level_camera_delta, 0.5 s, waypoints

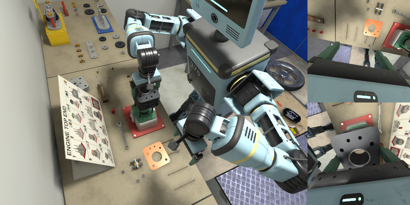R 16 669 547, 1 100 0, -91 0 -41, 108. L 166 631 262, 0 100 0, -40 0 92, 110. Base. Camera 920, 7 81 59, 100 -8 0

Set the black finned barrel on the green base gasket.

R500560500500500500482 L500500500
